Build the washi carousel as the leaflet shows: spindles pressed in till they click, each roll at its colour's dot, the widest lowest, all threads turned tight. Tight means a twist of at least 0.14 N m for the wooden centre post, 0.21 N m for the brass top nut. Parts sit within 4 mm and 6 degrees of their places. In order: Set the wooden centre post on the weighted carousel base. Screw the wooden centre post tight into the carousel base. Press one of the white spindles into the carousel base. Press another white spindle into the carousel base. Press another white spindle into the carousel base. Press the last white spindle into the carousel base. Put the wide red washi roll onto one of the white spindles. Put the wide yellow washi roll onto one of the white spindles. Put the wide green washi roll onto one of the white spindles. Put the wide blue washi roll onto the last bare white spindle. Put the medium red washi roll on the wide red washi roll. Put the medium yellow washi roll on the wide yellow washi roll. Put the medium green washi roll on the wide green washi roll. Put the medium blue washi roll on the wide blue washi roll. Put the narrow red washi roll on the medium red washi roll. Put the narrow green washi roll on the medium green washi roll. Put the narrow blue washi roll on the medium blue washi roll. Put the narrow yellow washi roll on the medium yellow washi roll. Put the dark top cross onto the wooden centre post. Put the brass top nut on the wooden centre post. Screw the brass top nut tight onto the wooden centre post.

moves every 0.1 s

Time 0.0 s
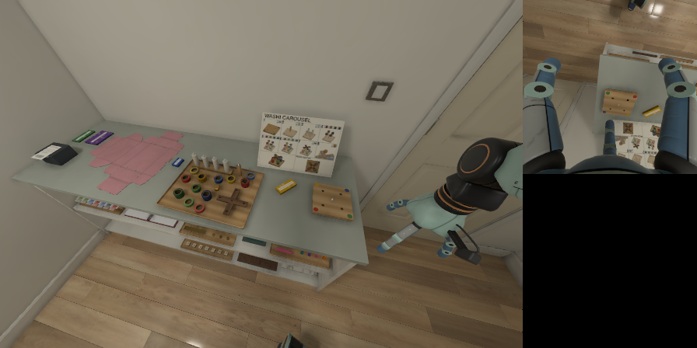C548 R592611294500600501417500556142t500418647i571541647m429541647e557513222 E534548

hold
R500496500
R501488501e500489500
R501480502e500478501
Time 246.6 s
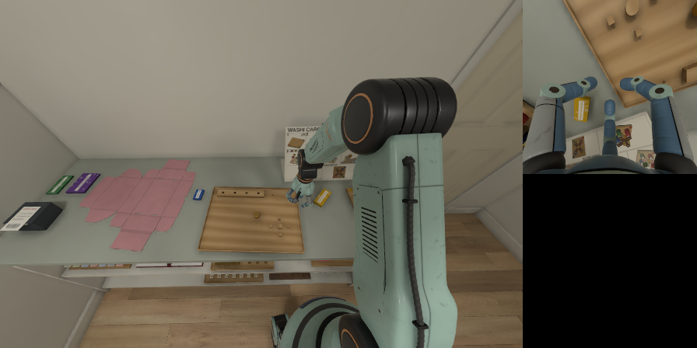C548 R538666357501600501444500583039t500470646i522513646m478513646e543534304 E492548

R450508493500482501500t500500501
R451507493500482501500
R451507493500482501500
R450509493500482501500
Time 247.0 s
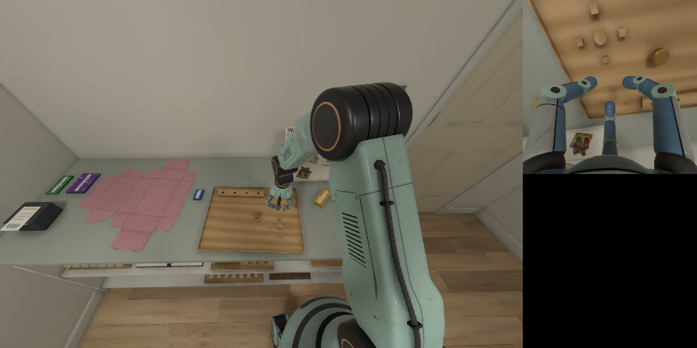C548 R516669354500600501424500565044t500470647i526515646m474515647e532537304 E492548

R452510493500483500500
R456511494500485500500
R462513495500487501500
R474514497500491501500
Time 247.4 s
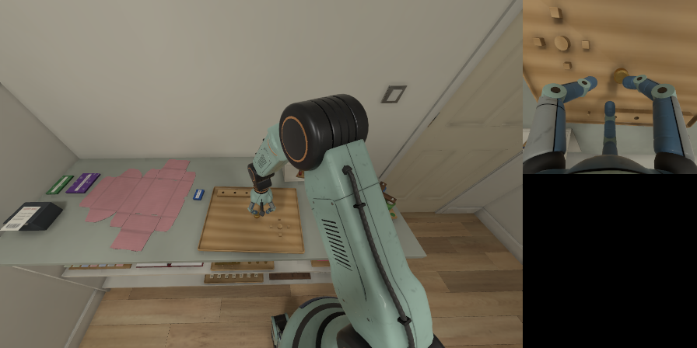C547 R497674351500600501411500545044t500470647i526515646m474515647e521542305 E492548

R485513498500495501500
R494508499500498501500
hold
hold
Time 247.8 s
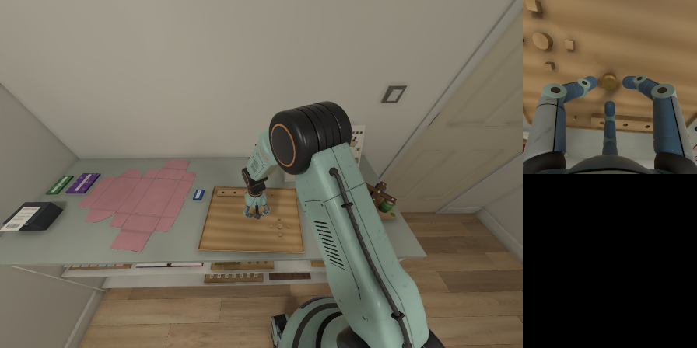C548 R493678351500600501409499541044t500470647i526515646m474515647e518545306 E492548

hold
R501502500500492500500
R501505500500485500500
R501512500500489500500
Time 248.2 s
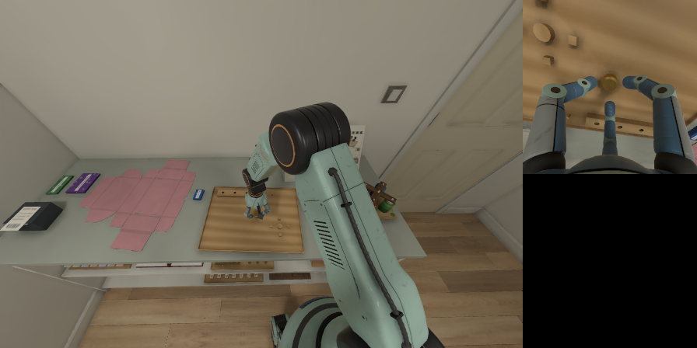C548 R493679351500600501405499530044t500470647i526515646m474515647e518545306 E492548

R501517500
R500516501
R500512500
R500506500
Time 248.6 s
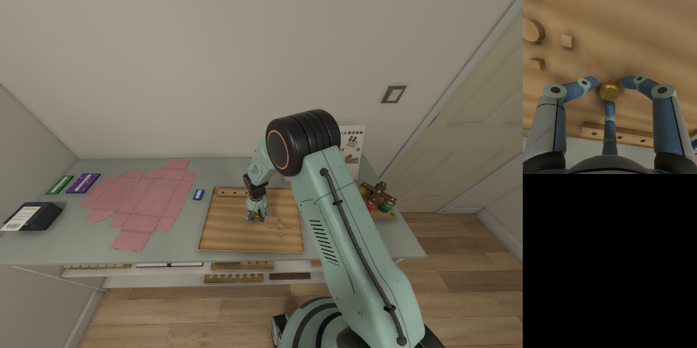C548 R494685351500600501404499528044t500470647i526515646m474515647e517550309 E492548

hold
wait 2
Rt500505500i496498500m504497500
hold
Rt500505500i496498500m504497500
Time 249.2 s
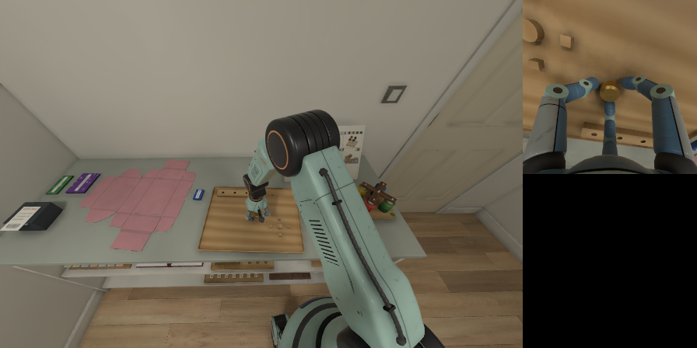C548 R494686351500600501404499528038t500474647i524514646m477513647e516550309 E492548

Rt500505500i496498500m504498500
Rt500505500i496498500m504498500
Rt500505500i496498500m505498500
Rt500505500i496498500m505498500
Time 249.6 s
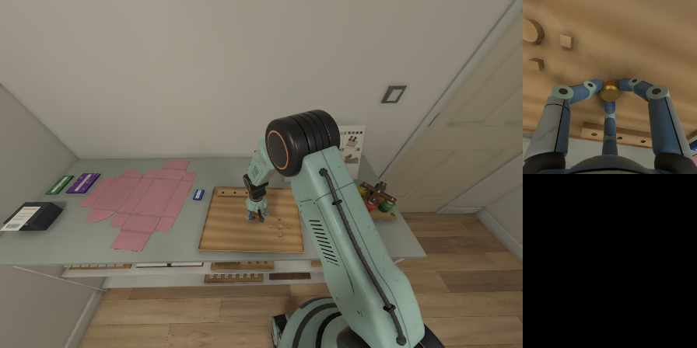C548 R494686351500600501404499528029t500479647i520512646m480511647e516550309 E492548

Rt500500499i496498500m500500499
Rt500504498i497498498m504497498
Rt500510496i490494495m512493494
Rt500513495i487492493m515491493
